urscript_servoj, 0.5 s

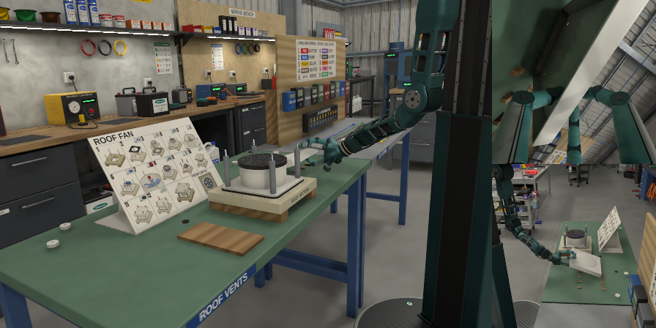R joints 80 -2 67 57 -31 -75, 280 -413 910, 68 -73 4, -2 3 100, 28, tips 0 -25 151, 18 10 150, -18 11 150. Torso joints 821. Base. Camera 928 851 1233, -30 -92 -26, -94 32 -6
servoj([1.4018, -0.0356, 1.1721, 1.0003, -0.5365, -1.3149])
rq_move(206)
set_thumb([0.000, -0.025, 0.151])
set_index([0.018, 0.010, 0.150])
set_middle([-0.018, 0.011, 0.150])
set_torso([0.821])
set_base([0.000, 0.000, 0.0000])

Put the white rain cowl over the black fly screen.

servoj([1.3982, -0.0282, 1.1701, 0.9247, -0.5509, -1.2454])
rq_move(222)
set_thumb([0.000, -0.020, 0.151])
set_index([0.014, 0.008, 0.149])
set_middle([-0.013, 0.008, 0.150])
set_base([0.000, 0.000, 0.0002])
